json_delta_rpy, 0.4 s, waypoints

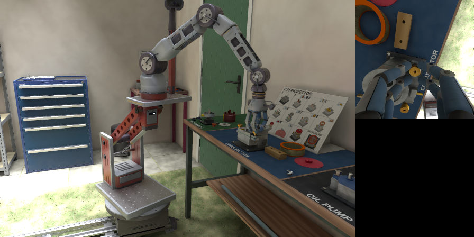R 814 179 113, 0 0 -100, -7 -100 0, 12, tips 18 -14 146, 18 14 147, -18 14 147, -18 -14 147. Base. Camera 1515 -885 473, -75 62 -25, 63 77 1

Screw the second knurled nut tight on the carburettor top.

{"arm": {"position": {"x": -0.6, "y": -0.8, "z": 0.6}, "rotation": {"roll": 0.0, "pitch": 0.0, "yaw": 56.9}, "thumb": {"thumb_x": 0.3, "thumb_y": 0.2, "thumb_z": 0.4}, "index": {"index_x": 0.0, "index_y": 0.0, "index_z": 0.5}, "middle": {"middle_x": 0.0, "middle_y": 0.5, "middle_z": 0.1}, "ring": {"ring_x": 0.0, "ring_y": -0.3, "ring_z": 0.2}}, "base": {"forward": -0.1, "left": -0.2, "turn_left": 0.0}}
